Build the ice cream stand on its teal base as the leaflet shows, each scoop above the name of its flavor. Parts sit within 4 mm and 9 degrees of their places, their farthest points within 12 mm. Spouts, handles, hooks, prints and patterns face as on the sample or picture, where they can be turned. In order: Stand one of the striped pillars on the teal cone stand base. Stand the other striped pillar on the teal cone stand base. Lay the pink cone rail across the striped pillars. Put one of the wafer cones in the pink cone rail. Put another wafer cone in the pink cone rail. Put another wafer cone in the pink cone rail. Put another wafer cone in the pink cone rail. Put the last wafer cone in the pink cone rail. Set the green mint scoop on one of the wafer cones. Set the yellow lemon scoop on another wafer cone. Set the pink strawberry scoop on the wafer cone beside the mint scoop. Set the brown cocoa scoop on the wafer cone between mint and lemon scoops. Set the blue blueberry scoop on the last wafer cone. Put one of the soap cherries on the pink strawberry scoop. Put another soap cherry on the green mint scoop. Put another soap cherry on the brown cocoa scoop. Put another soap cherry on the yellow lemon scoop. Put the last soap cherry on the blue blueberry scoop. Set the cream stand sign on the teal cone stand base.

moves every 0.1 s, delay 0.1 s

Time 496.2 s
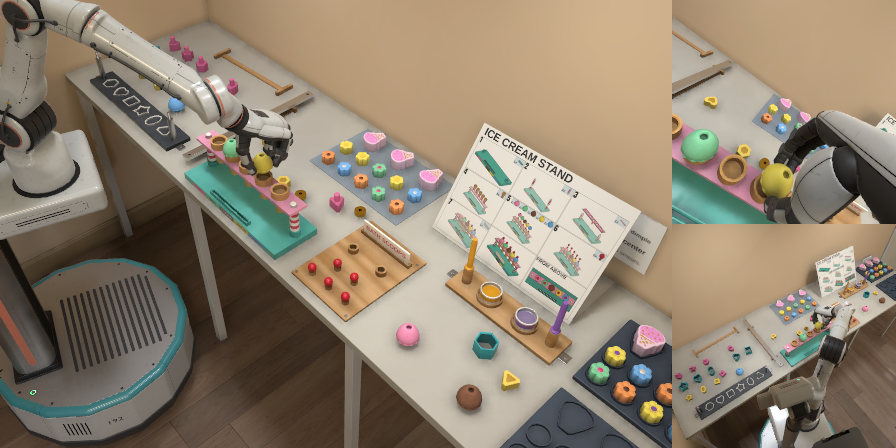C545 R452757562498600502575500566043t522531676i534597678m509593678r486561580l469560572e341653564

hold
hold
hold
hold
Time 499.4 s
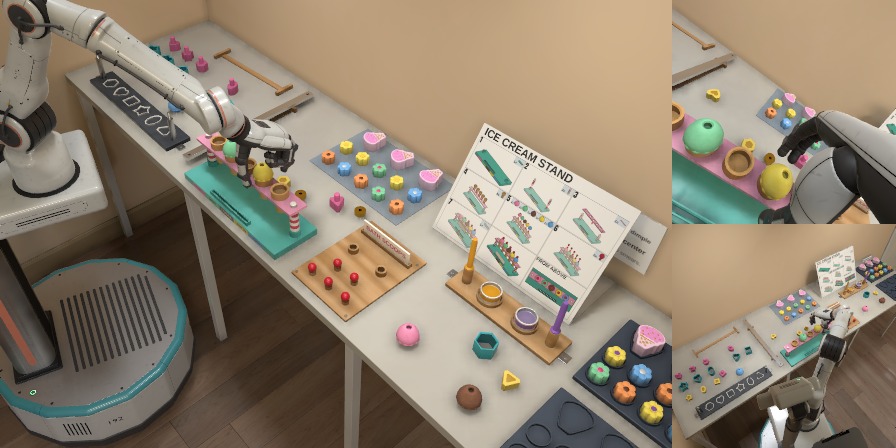C545 R451763562497600501575502566084t521513677i534619678m510618678r486558588l469557580e343654563

Rr500500503l501500502
R499496500r500500503l501500502
R499491500
R499485500l500499502
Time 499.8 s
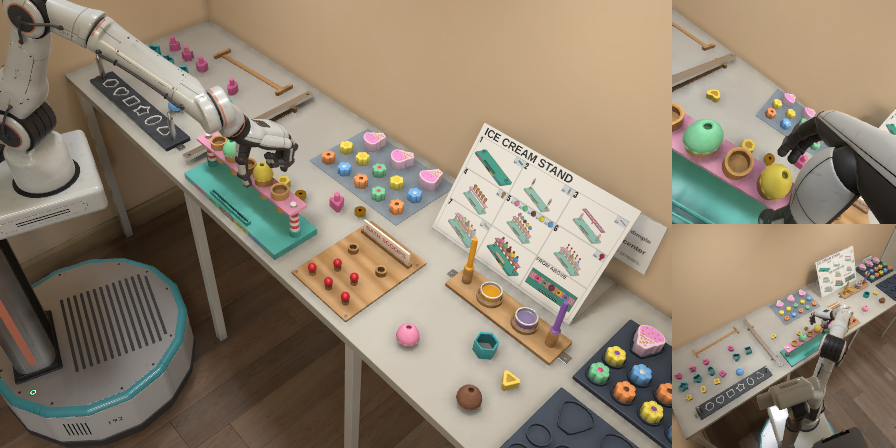C545 R451762562497600501575502566084t521513677i534619678m510619678r486558592l470556583e343654563

R499481501
R499481501
R498485500r500500501
R499490500
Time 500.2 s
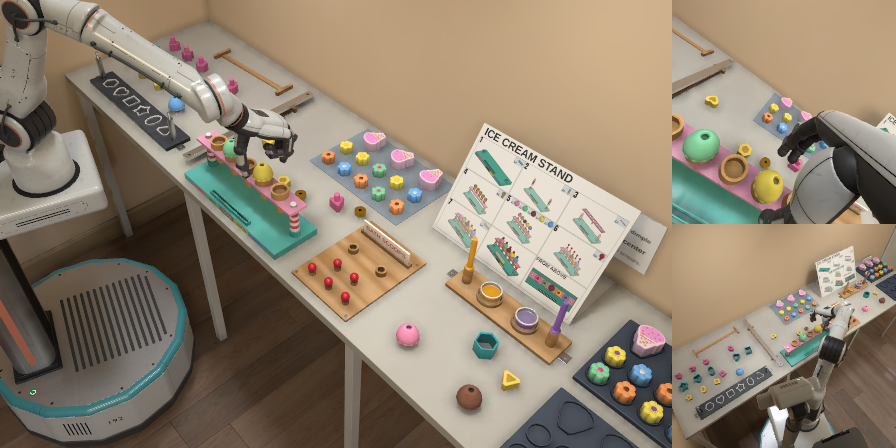C545 R451754562497600501575502566084t521513677i534619678m510619678r486557593l469555585e340653564

hold
hold
hold
R499499500 B500498500
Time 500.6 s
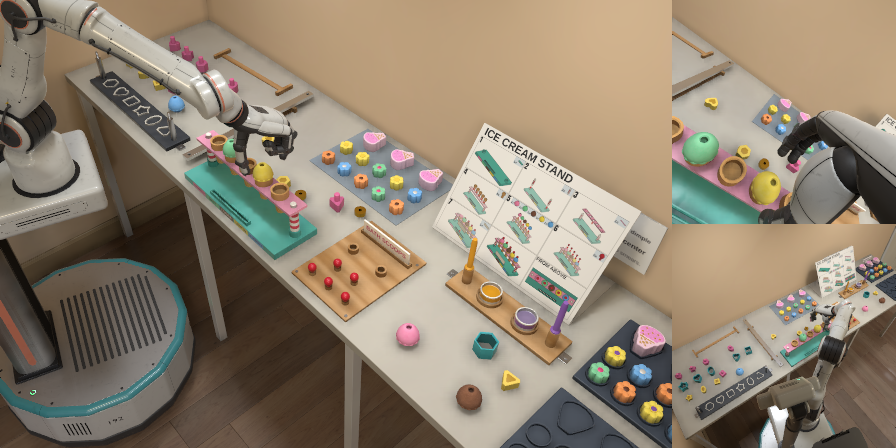C545 R451753562497600501575502566084t521513677i534619678m510619678r486557594l469555585e339652565

B501492500
B502484500
B502475500
B503466500
